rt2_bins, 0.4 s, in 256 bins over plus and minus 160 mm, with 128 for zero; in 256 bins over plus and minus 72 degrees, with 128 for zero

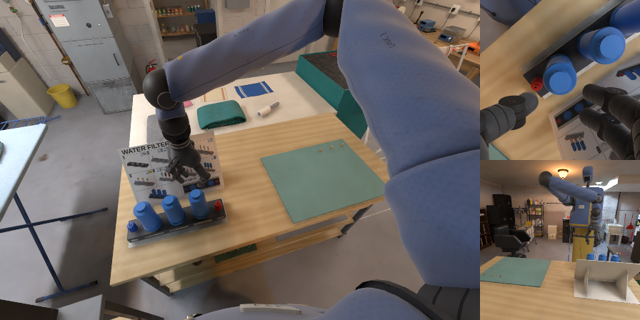R 597 89 286, 1 0 -100, 54 84 1, 48, tips 0 -36 176, 15 35 178, -15 34 178. Head -9 48. Camera 136 -15 881, 66 -11 -74, -16 -99 0

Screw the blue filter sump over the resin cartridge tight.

0 128 128 138 128 128 128 174 128 128 128 128 128 128 128 128 128 128 128
